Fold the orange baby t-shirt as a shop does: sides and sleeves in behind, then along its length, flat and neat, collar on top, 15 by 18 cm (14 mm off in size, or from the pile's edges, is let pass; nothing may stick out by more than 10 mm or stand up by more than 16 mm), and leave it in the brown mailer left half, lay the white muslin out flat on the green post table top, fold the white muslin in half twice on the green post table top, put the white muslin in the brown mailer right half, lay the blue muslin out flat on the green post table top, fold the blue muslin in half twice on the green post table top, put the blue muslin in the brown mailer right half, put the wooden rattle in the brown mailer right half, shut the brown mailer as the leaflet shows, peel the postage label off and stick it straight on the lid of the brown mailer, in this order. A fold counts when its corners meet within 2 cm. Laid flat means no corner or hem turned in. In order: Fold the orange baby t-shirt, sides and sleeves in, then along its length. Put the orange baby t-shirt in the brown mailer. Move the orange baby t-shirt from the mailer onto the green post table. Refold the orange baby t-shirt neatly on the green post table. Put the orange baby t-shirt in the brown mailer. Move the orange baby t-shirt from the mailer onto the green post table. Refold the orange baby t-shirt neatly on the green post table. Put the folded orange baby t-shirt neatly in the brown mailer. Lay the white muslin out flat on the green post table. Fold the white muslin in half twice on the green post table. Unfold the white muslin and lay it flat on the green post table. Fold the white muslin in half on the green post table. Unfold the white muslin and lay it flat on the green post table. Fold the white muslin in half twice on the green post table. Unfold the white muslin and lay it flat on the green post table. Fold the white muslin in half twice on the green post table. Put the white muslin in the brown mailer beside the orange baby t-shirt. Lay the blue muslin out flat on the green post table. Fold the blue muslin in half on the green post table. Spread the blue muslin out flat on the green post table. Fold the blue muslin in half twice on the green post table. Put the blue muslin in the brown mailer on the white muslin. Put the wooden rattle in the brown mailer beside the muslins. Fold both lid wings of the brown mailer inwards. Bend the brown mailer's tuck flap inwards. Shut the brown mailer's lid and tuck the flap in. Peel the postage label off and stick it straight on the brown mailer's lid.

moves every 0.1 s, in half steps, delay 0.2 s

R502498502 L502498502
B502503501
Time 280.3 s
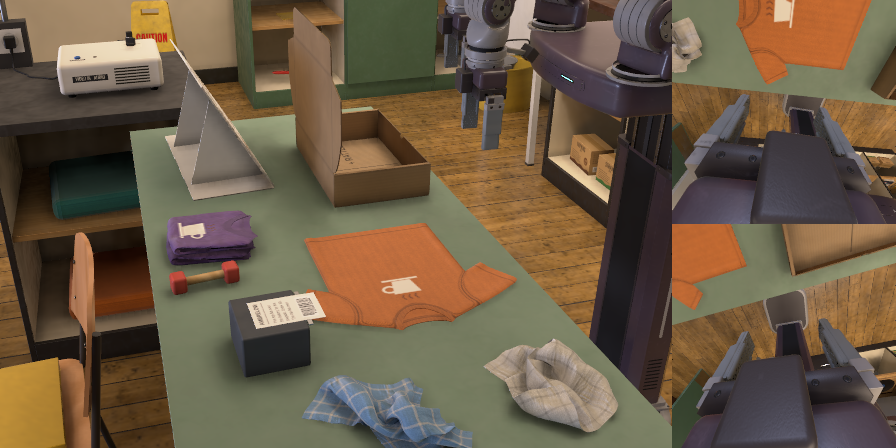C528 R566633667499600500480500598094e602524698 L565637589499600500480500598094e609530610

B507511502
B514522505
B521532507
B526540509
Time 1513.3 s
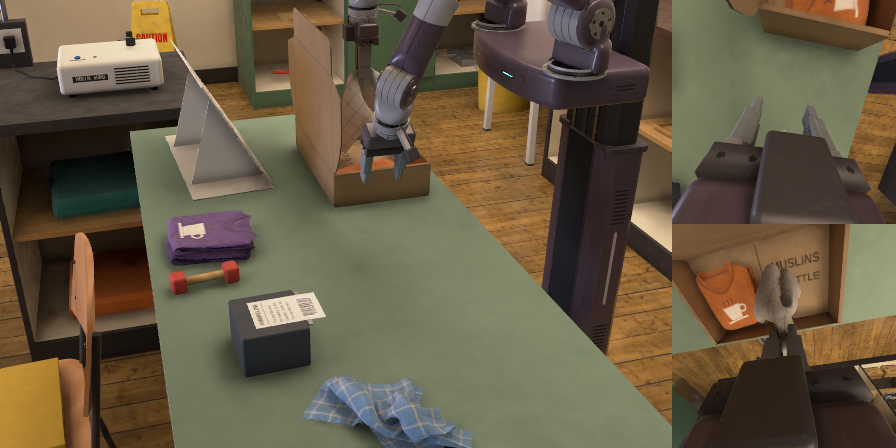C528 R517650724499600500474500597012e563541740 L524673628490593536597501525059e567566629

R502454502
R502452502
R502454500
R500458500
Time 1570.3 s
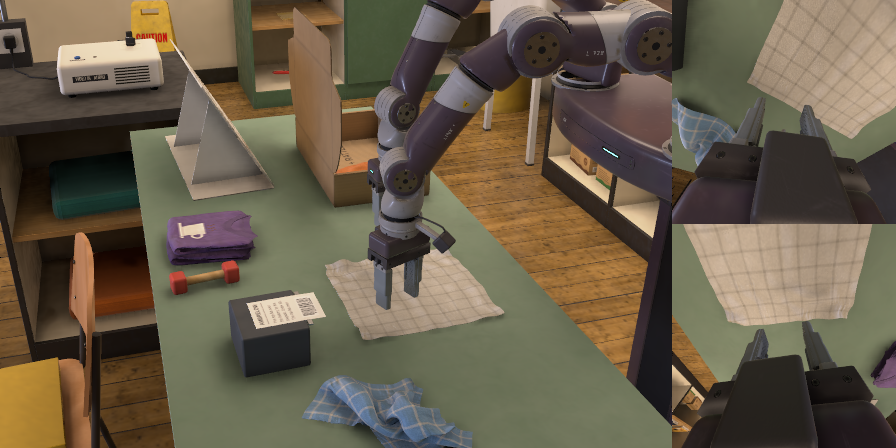C528 R530685597499600500409499459051e567570614 L527690541498600499581502559051e575582546

R530510509500472500494 L520488506500514498500
R532510508500472500500 L520488506500516498500
R534512508500472500497 L520490506500516500500
R532514508500474500500 L522492506500516500500
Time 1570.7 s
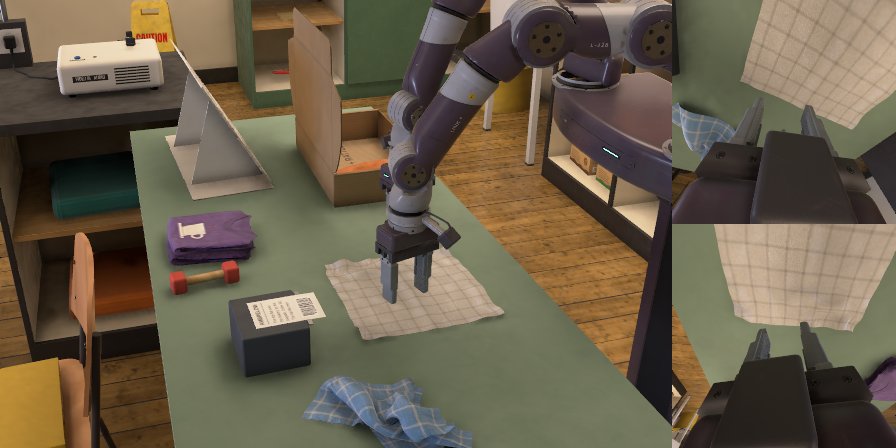C528 R537687598499600500419499441045e568569614 L531688542499600499587501550054e577578546

R532516508500474500496 L524494508500516500500
R532522508500472500500 L524496510500516500500
R530530509500472500497 L528498509500516500500
R530534509500476500500 L528498509500516500500
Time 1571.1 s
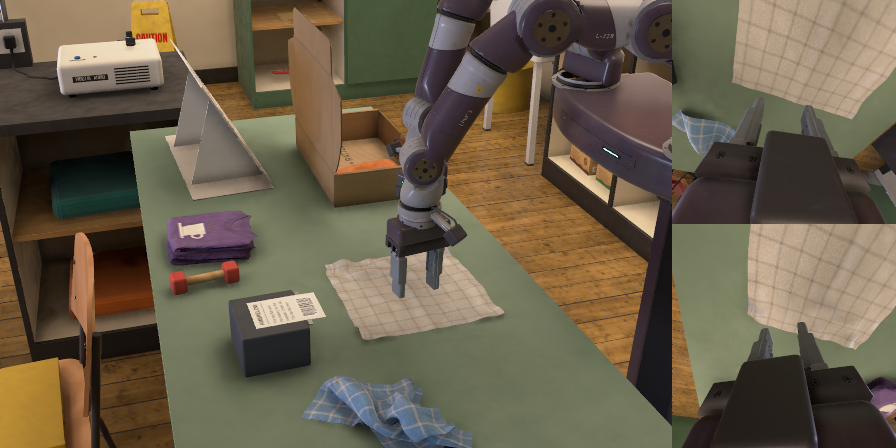C528 R543692600499600500433499425038e569571613 L536687544498600499592502538054e579575547

R528534507500478500500 L526498509500516500500
R520526506498482500500 L522500510500512498500
R515520505498488500497 L516498507500508498500
R509516502500494500500 L511498504500506500500
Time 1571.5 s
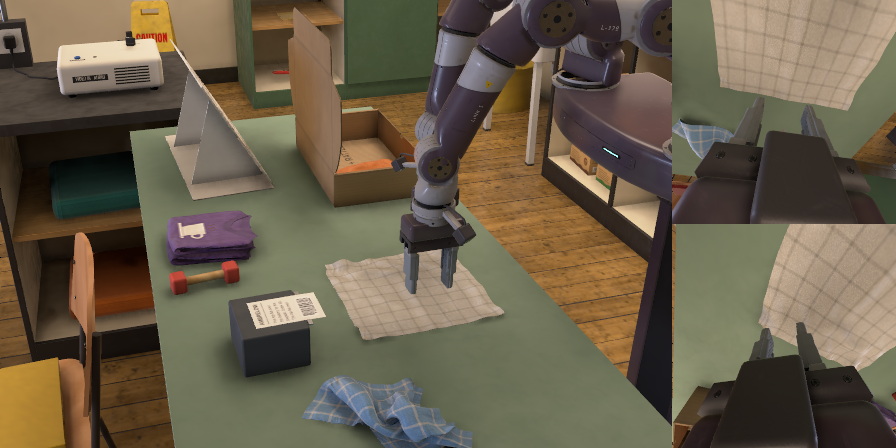C528 R549699601499600500447499415035e568575612 L541687546498600499596502528054e580572548

R504516499 L504498501500502500500
R502514500 L502498500
R500510498500500502494
R500506498
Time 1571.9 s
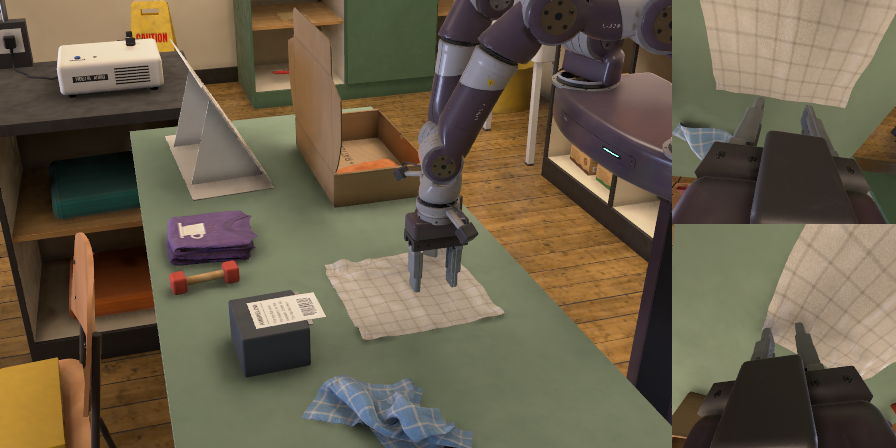C528 R550703602499600500449500414032e568579611 L542687546499600499597501525054e581572549

R502506498500500500497
R500506498
R500504498500500500497
R500504498
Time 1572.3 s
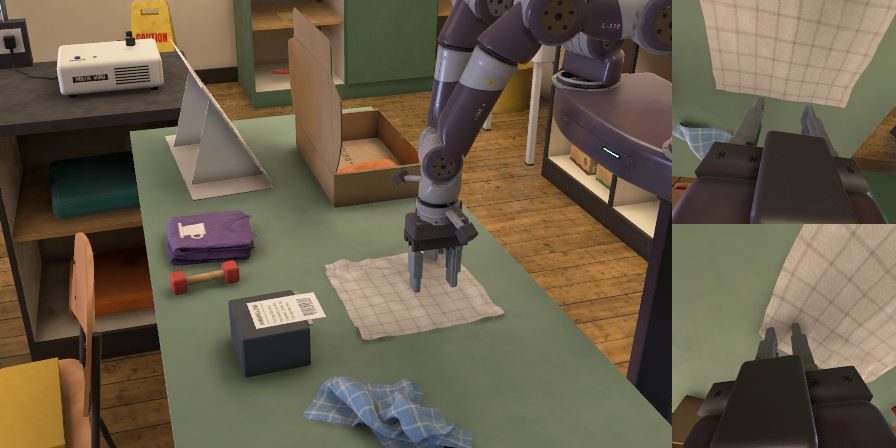C528 R549705601499600500450500414023e567581611 L542687546499600499597501526054e581572549

R499504496
hold
hold
hold
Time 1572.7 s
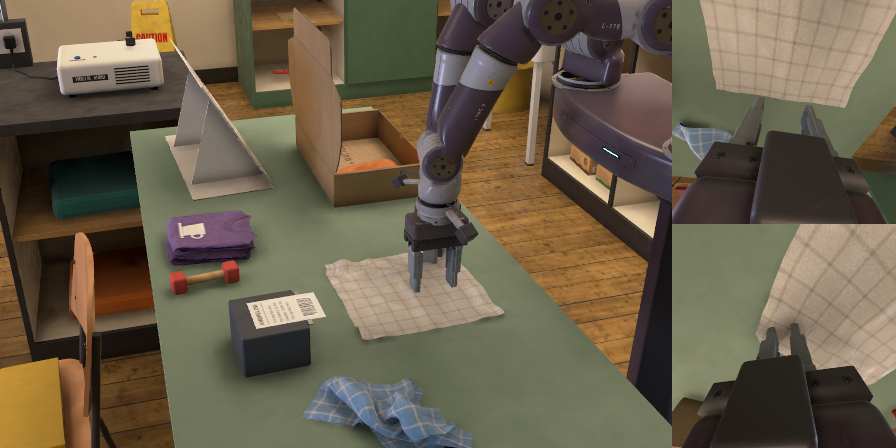C528 R549706600499600500450500414020e567582610 L542687546499600499597501526054e581572549

R504490501
R505480503498500500510
R505480505
R507484507500500500508
R508492509
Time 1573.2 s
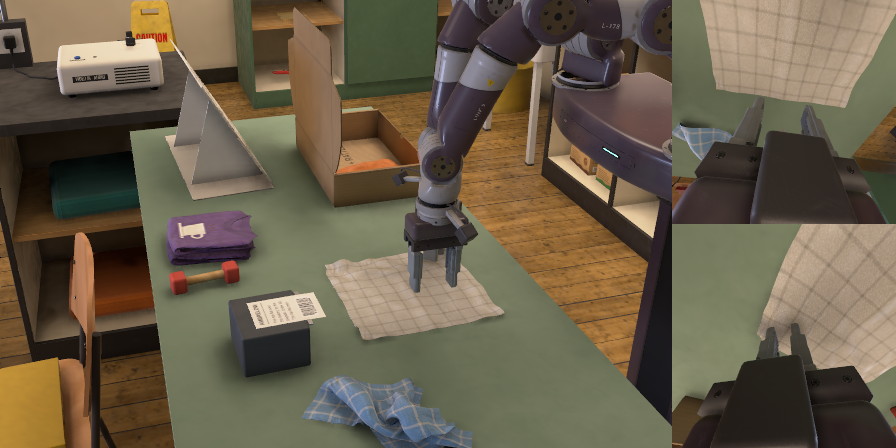C528 R549703601499600499450499414030e568579611 L542687546499600499597501526054e581572549

R506500509
R505506505
R502510502
R502508502
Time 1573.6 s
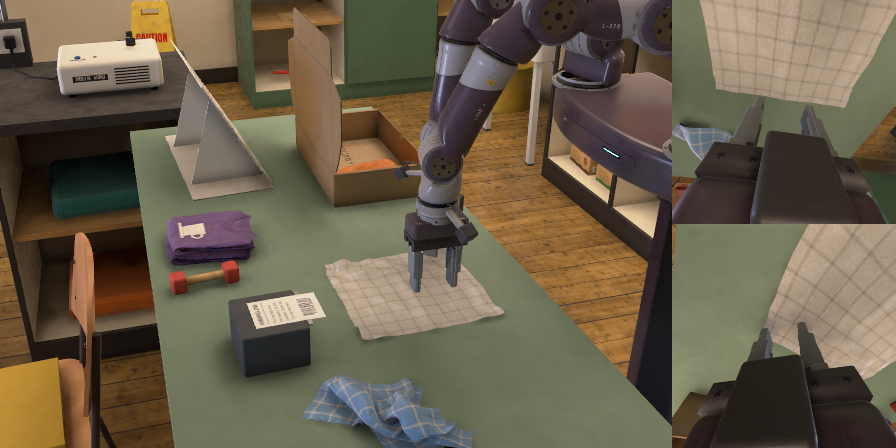C528 R550702602499600499450499414039e568578612 L542687546499600499597501526054e581572549

R502504500500500500496
R500502498
R500502498500500500496
R500502498
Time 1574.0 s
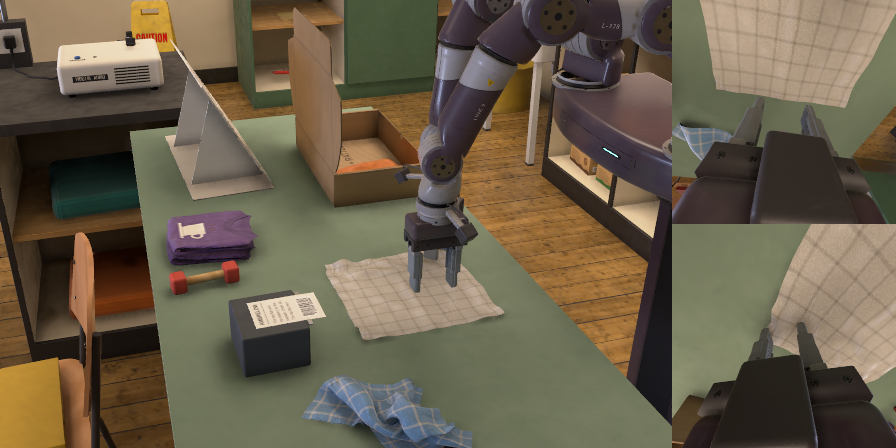C528 R550704602499600499450499414035e567580611 L542687546499600499597501526054e581572549

R499500496500500502496
R499500496
R499502496
R499502496
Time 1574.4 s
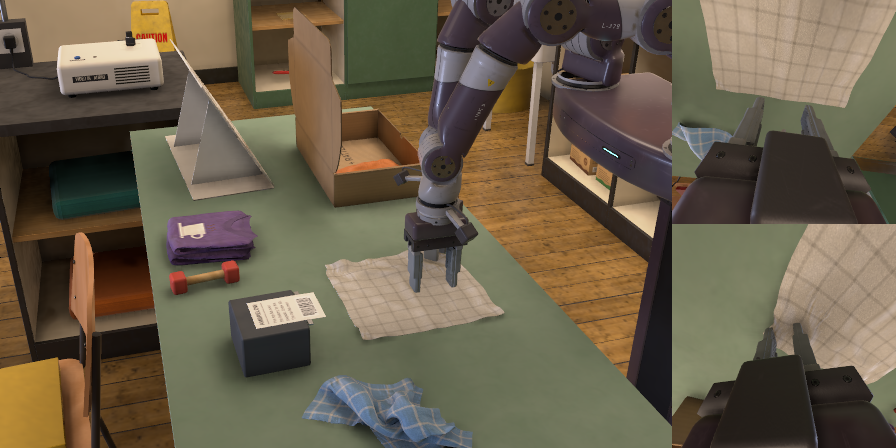C528 R550705602499600500450499414027e567580611 L542687546499600499597501526054e581572549

R500502498500500500495
R500502498
hold
R502500500
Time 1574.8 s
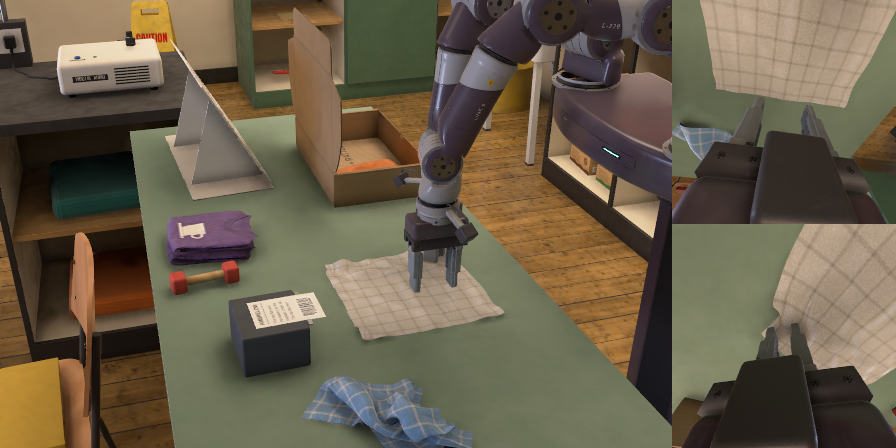C528 R549706601499600500449499414022e567581610 L542687546499600499597501526054e581572549

hold
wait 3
R502500500
R502502500
R500502500
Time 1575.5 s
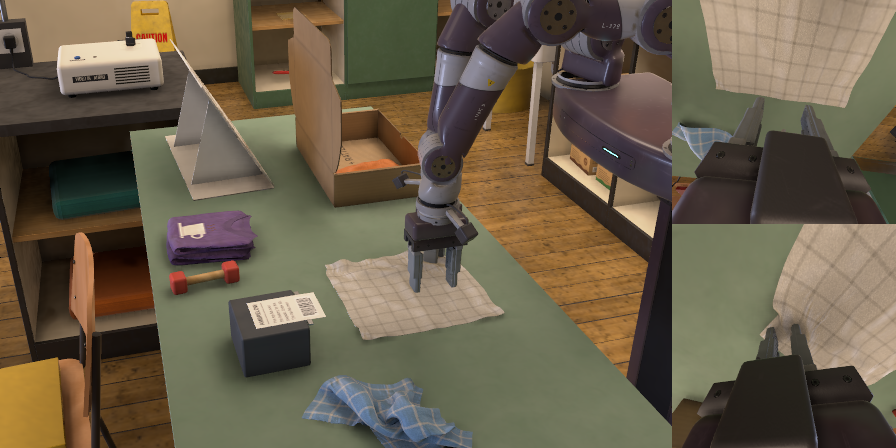C528 R549706601499600500449499414022e567582610 L542687546499600499597501526054e581572549

R502504502
R505504505
R506502509
R506502509
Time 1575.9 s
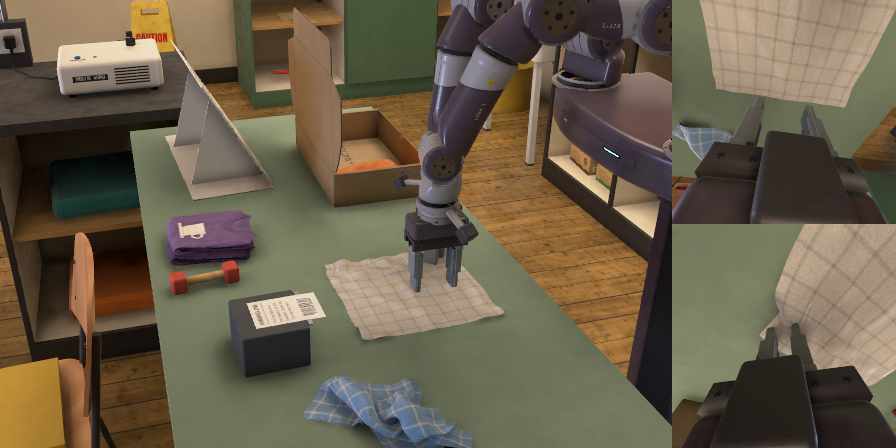C528 R549706601499600500450499414021e567582610 L542687546499600499597501526054e581572549

R508502509
R508504511
R508504511
R508502509
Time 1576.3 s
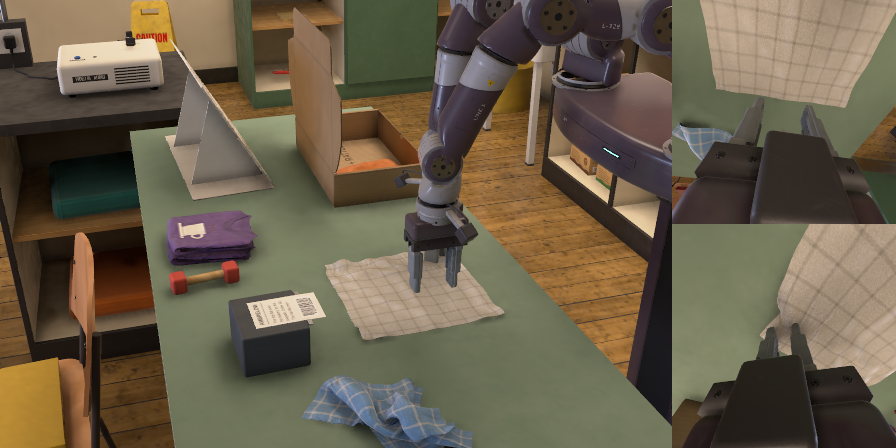C528 R550706602498600500450499414021e567582611 L542687546499600499597501526054e581572549

R507502507500500500505
R507504505
R505504507500500500504
R505502507
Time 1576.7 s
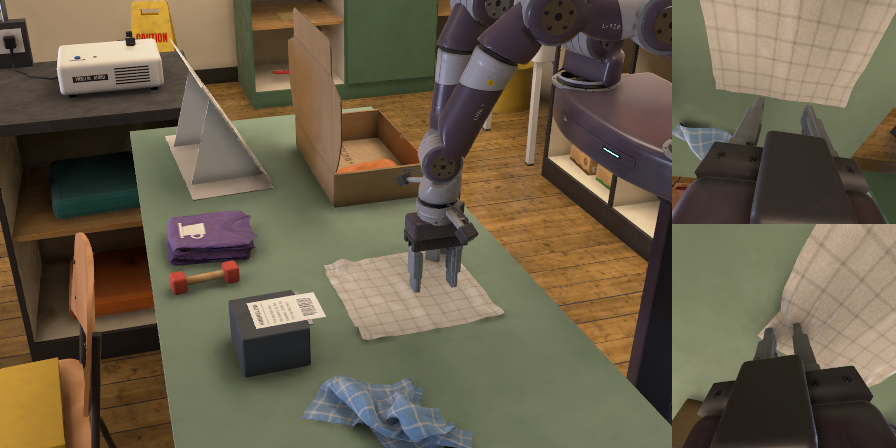C528 R551706603499600500450499414026e567581612 L542687546499600499597501526054e581572549

R505502505500500500504
R505502505
R505502507500500500504
R505502507
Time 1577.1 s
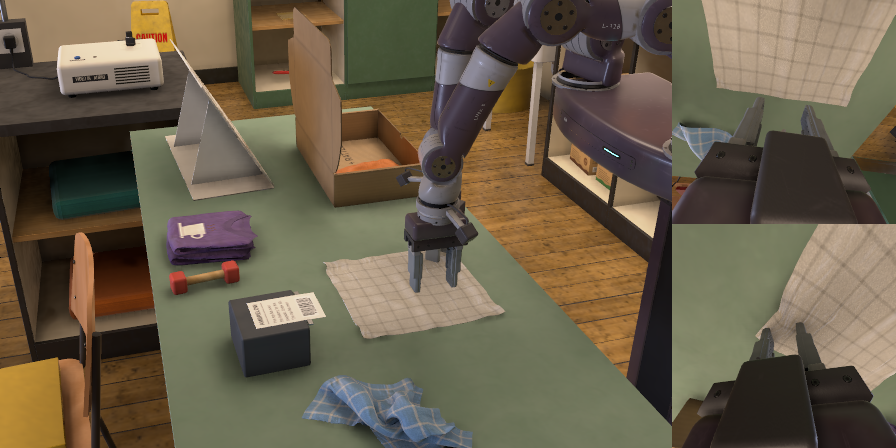C528 R551706604499600500450499414034e567581612 L542687546499600499597501526054e581572549

R505504505500500500504
R505502505
R505502505
hold
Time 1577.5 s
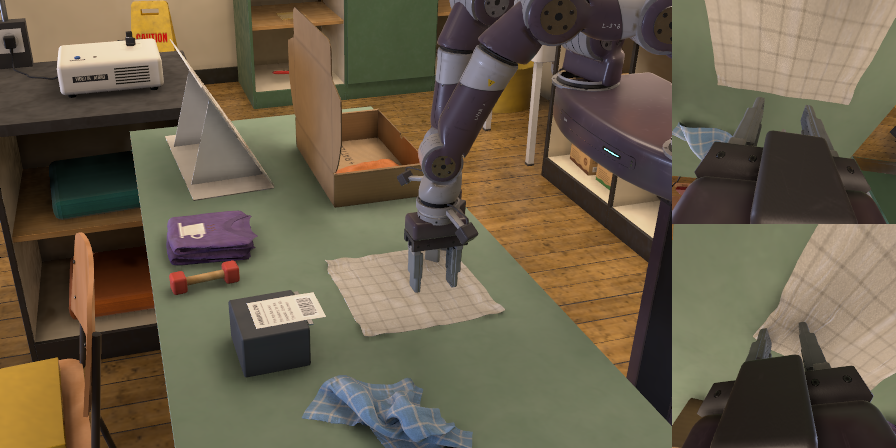C528 R552706605499600500450499414042e567581613 L542687546499600499597501526054e581572549

R505502503
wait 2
R505490503
R505478503500500500503
R505466503
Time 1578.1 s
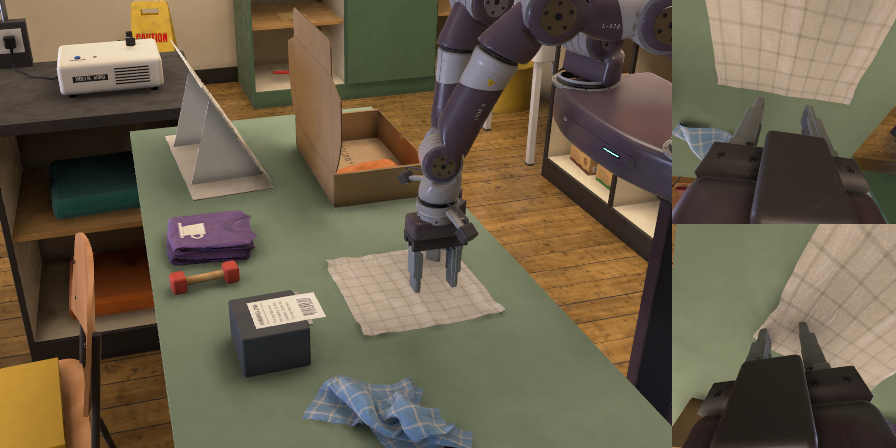C528 R552706606499600500450499414042e567580613 L542687546499600499597501526054e581572549

R504460501500504500500
R493458497500514500500
R482458491500524500505
R471462485500528500500
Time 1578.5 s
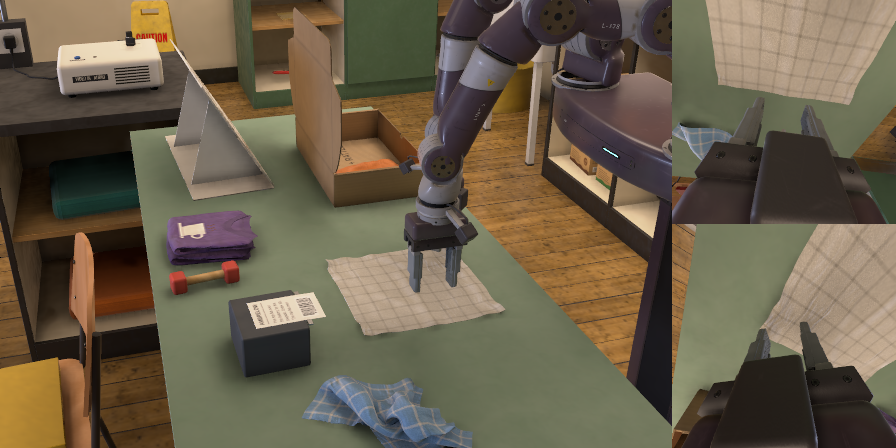C528 R553699606499600500447499415045e569573614 L542687546499600499597501526054e581572549

R464468482500528500500
R458472482500528500500
R458478482500528498504
R463486485500528500500
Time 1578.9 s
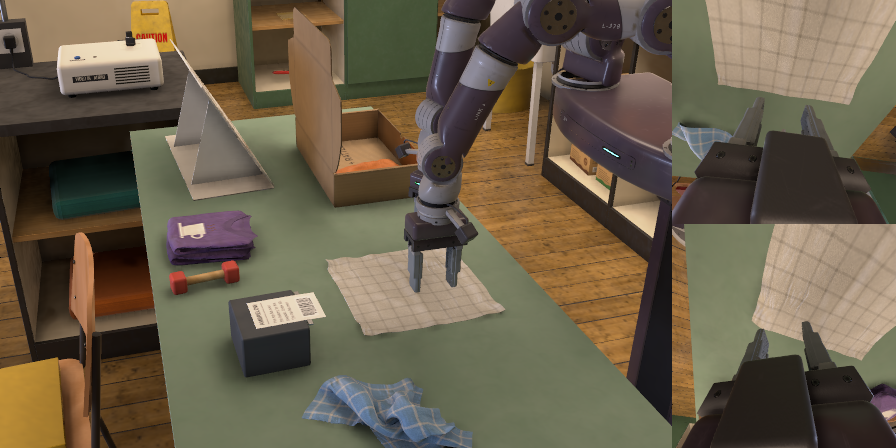C528 R545691603499600500430499428050e570569615 L542687546499600499597501526054e581572549

R465490486500528500500
R467492488500528500500
R470494489500528500500
R471496489500526502500
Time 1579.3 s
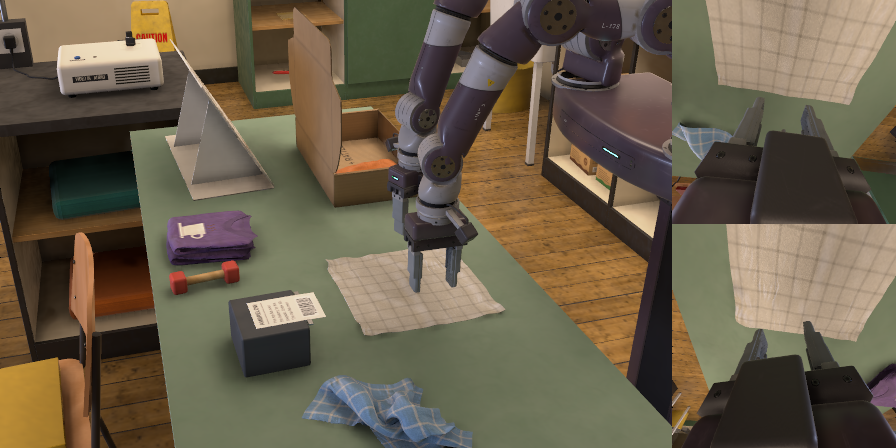C528 R536688599500600500416500445054e567570614 L542687546499600499597501526054e581572549

R474496491500522502503
R478494492500518500500
R485496495500514500500
hold
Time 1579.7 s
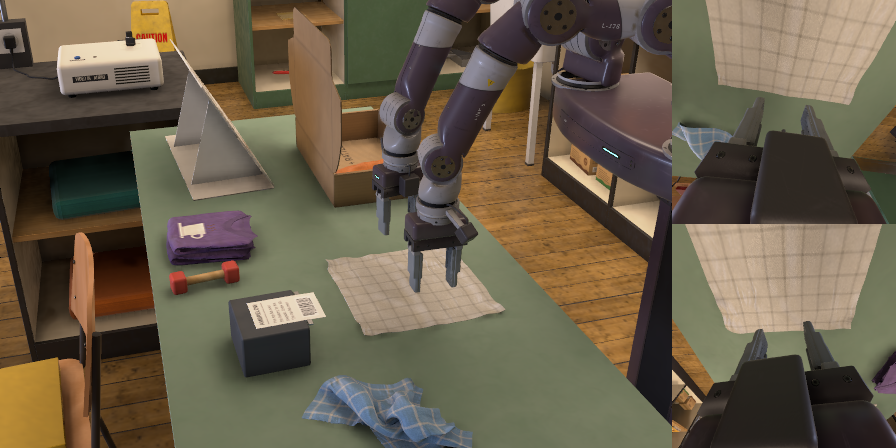C528 R530687597499600500408499462057e565572614 L542687546499600499597501526054e581572549

hold
hold
hold
R500498500
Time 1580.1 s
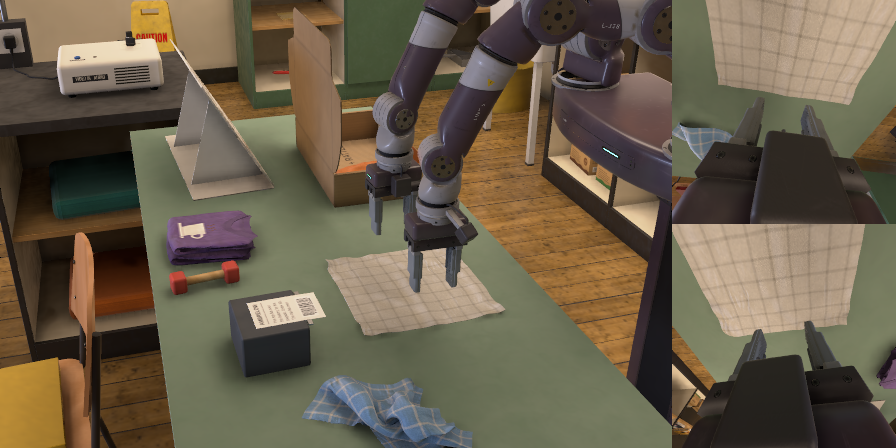C528 R528687596500600500406500466057e565573614 L542687546499600499597501526054e581572549

hold
hold
hold
R503508506500502500500 L503506504
R504518509 L505516505
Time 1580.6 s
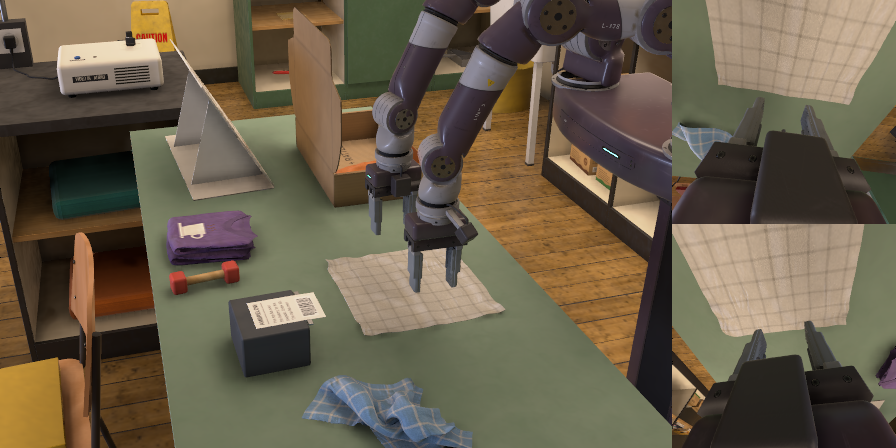C528 R528687596499600500406500466057e565573614 L542687546499600499597501526054e581572549

R505526515500502500500 L506526509
R505532517500504502500 L506532511
R505538517500504502500 L506536509
R505544515500504500500 L507540507
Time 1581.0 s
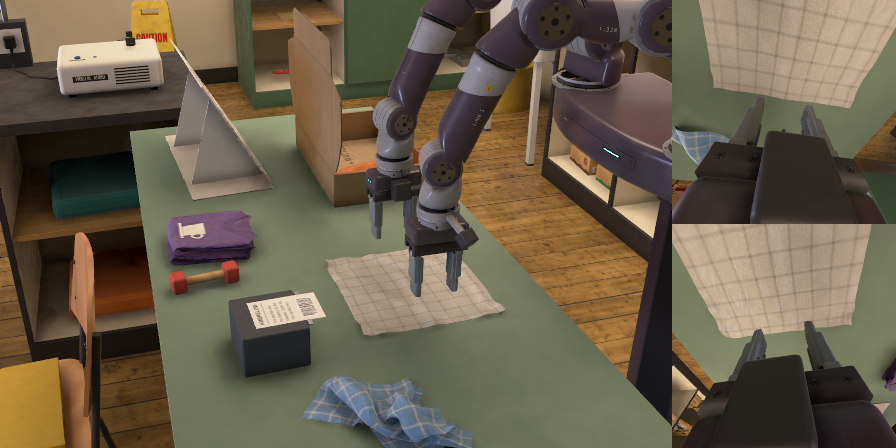C528 R529692599500600500405500468057e563577614 L543692548499600499597501525054e579576550

R504542509 L505540505
R503538504 L502536502
R502530500 L502530500
R502522500 L502522500
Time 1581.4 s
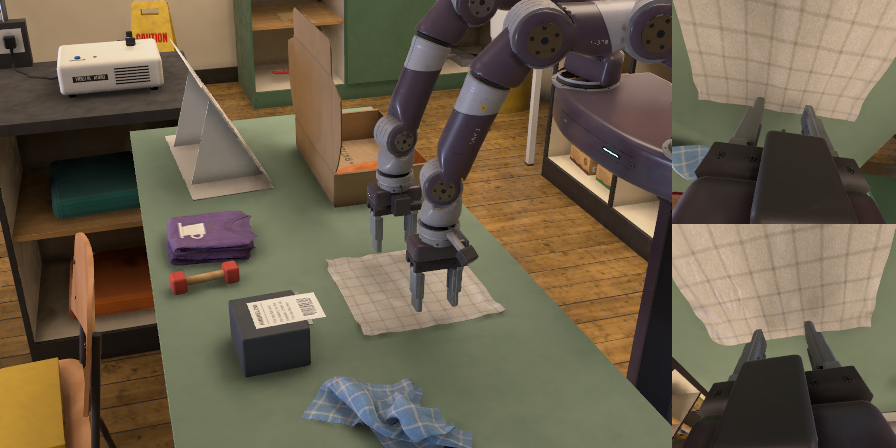C528 R529702601500600500405500470057e561584615 L543701549499600499597501526054e577584550

R502510500 L502510500
hold
L502498500
hold
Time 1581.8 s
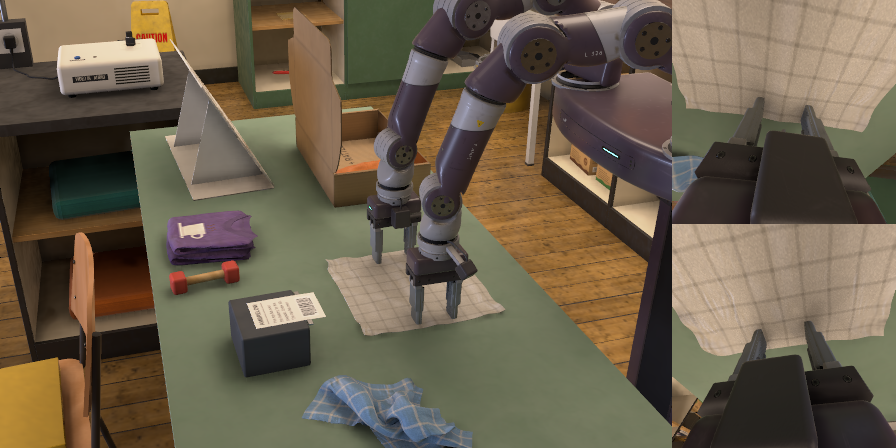C528 R529706601499600500405500470057e560587614 L543705549499600499597501526054e576586550

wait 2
R500500502 L502500502
R500502500
R502502500 L502500502
R502504500500502500497 L502502502
hold
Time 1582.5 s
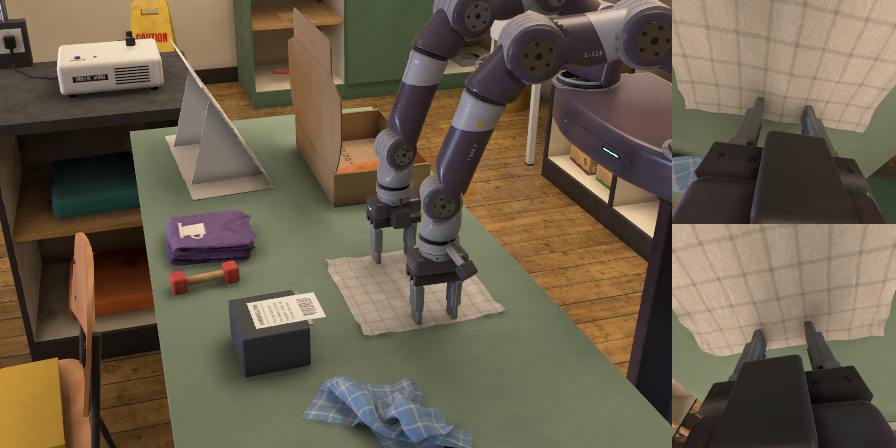C528 R529706601499600500405500470057e560588614 L543705549499600499597501526054e576587550

R504504501 L502504500
R504504501500500500497 L502504500500500500497
hold
hold
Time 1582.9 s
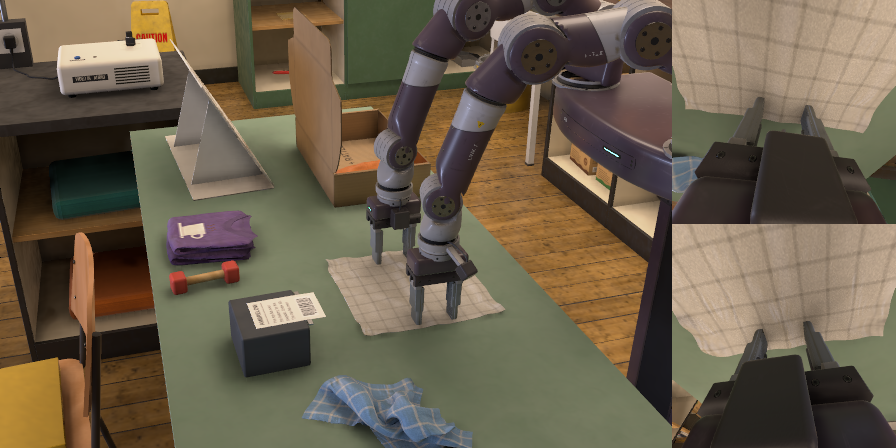C528 R529706601499600500404499471051e560588614 L543706549499600499597501526054e576587550

R502506502
R502504502500500500497 L502502500500500500496
hold
hold
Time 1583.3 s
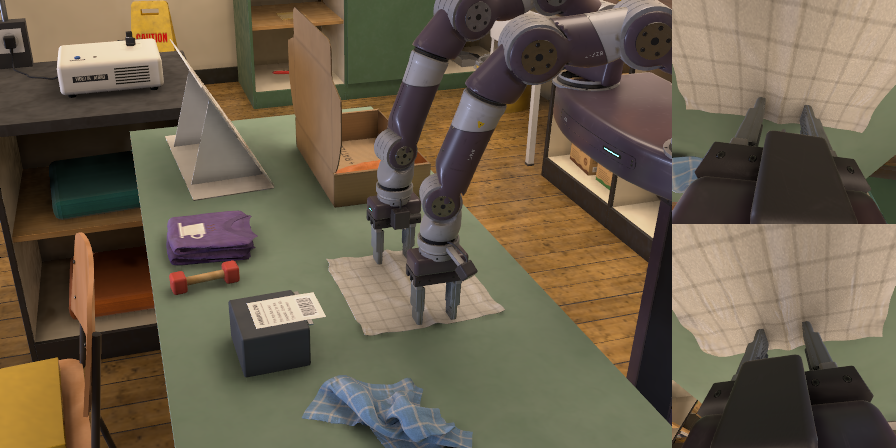C528 R529706601499600500404499471048e560588614 L543706549499600499597501526048e576587550

L502504500
R502504502500500500496 L502504500498500502496
hold
L502502502500500500500
hold
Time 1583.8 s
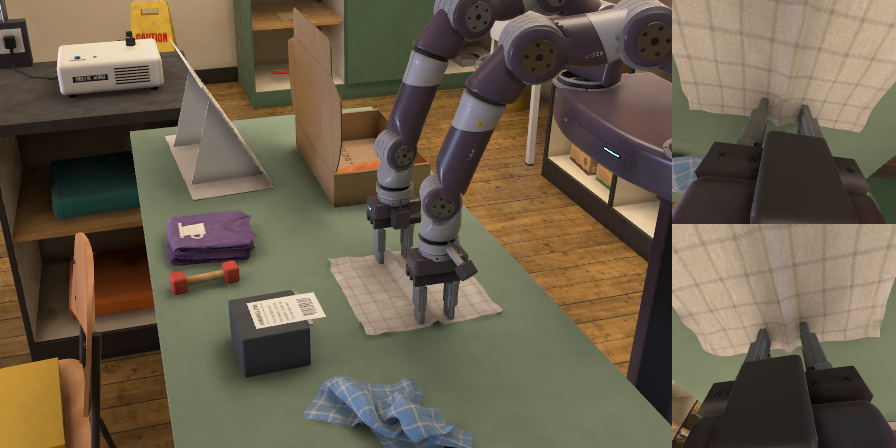C528 R529706601499600500404499471044e560588614 L543706549499600499597502525044e576587551

R502504502500500500496 L502504500500500500496
hold
hold
hold
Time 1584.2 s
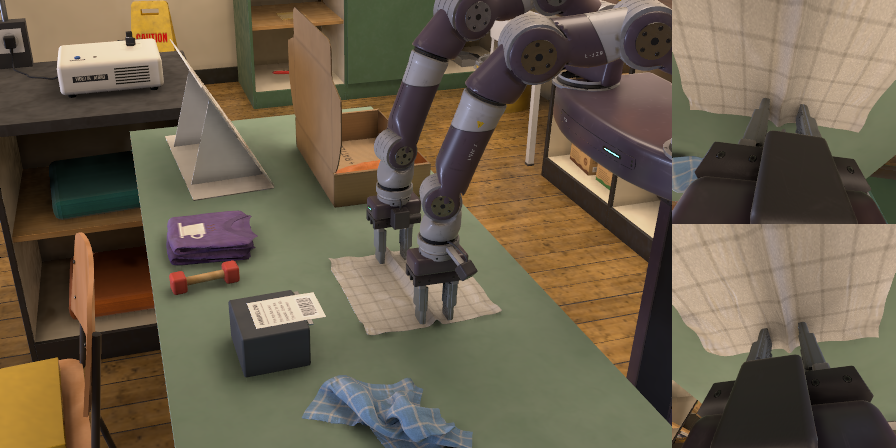C528 R529706601499600500404499471040e560588614 L543706549499600499597501525040e576587550

hold
hold
L502502500
hold
hold
L502504502
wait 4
R504506501
L502502500
R502504502
L502504500
R504504501500500500495 L502504500500500502496
hold
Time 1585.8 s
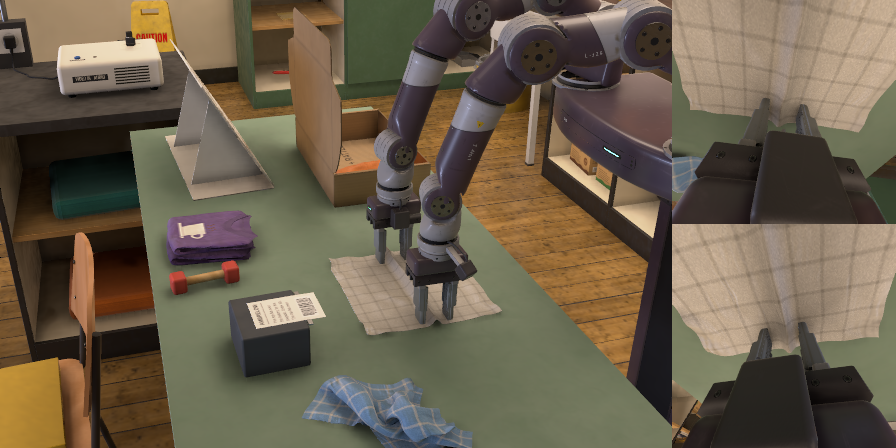C528 R529706601499600500404499471040e560588614 L543706549499600499597501525040e576587550

hold
hold
R502506500500500500496 L502502500500500500496
hold
R502504502 L502504500
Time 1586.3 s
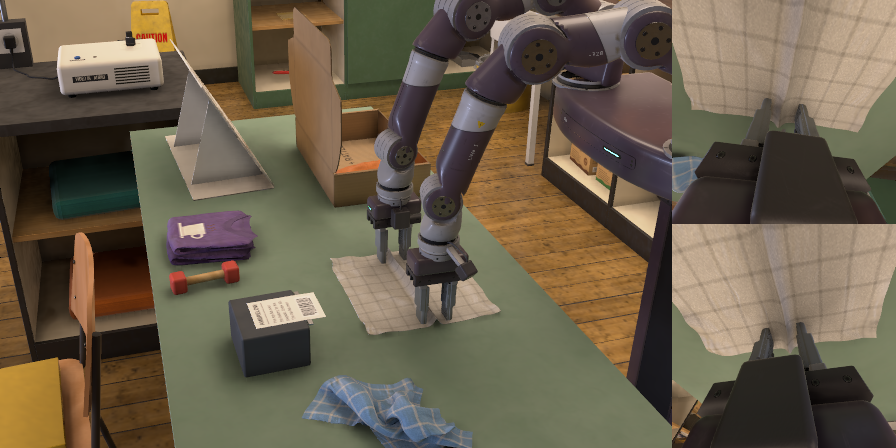C528 R529706601499600500404499471031e560588614 L543706549499600499597501525032e576587550

hold
R502504500500500500496 L502504500500500500496
hold
hold
hold
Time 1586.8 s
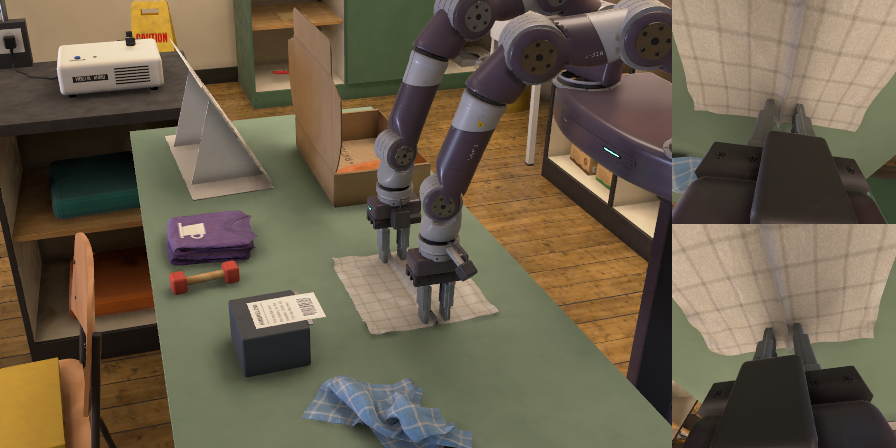C528 R529706601499600500404499471027e560588614 L543706549499600499597501525028e576587550

R502504502500500500496 L502504502500500500495
hold
hold
hold
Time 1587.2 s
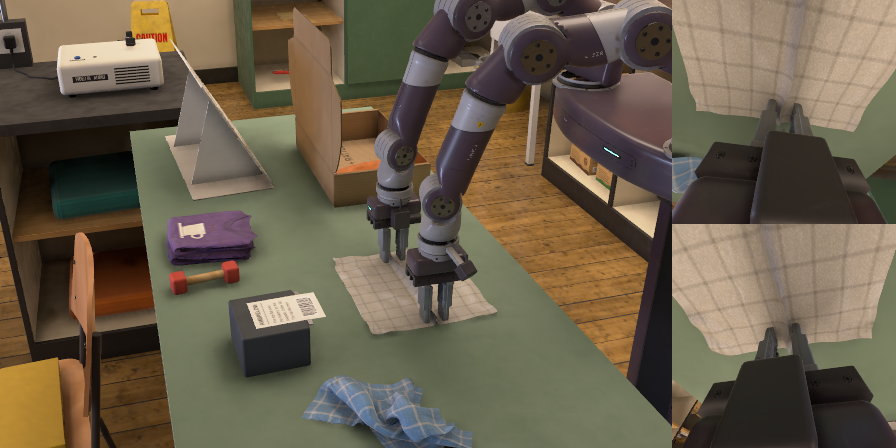C528 R529706601499600500404499471024e560588614 L543706549499600499597501525023e576587550

R502504502500500500496 L502502500500500500497
hold
hold
L504504499
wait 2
R502506500
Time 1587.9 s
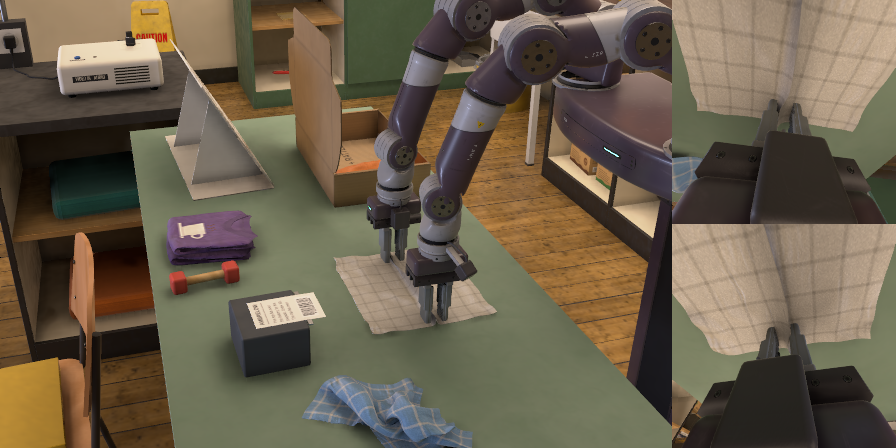C528 R529706601499600500404499471020e560588614 L543706549499600499597501525020e576587550

hold
R502504502
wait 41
R502506502500500500496 L502504500498500500495
hold
R502504502
hold
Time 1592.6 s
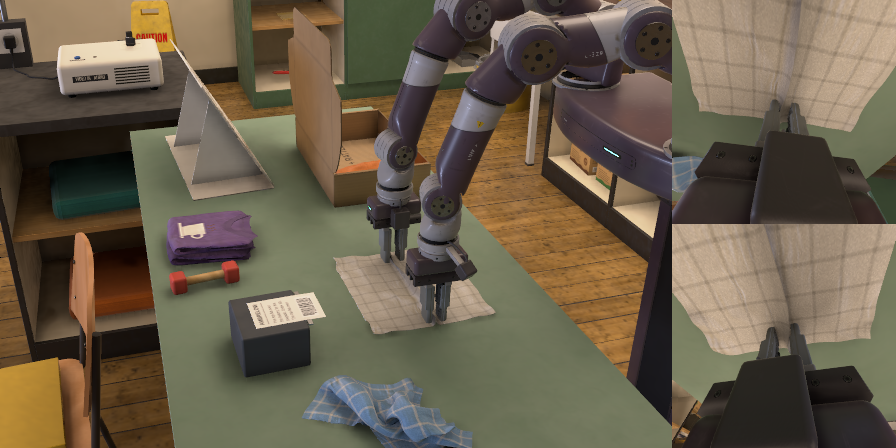C528 R529706601499600500404499471016e560588614 L543706549499600499597502525015e576587551

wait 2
R502502500500500500492 L504500501500500500492
R502500500500500500492 L504498501500500500492
R504500501500500500495 L502498500500500500495
hold
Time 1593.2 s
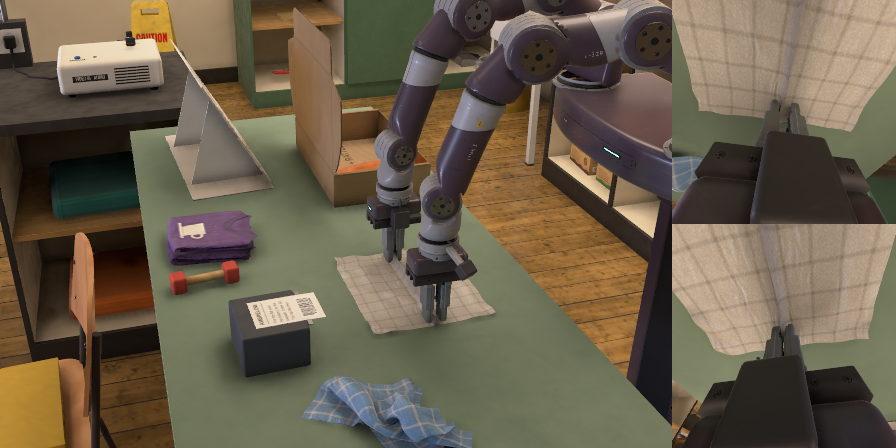C528 R529706601499600500404499471007e560588614 L543706549499600499597501525005e576587551

hold
hold
hold
hold
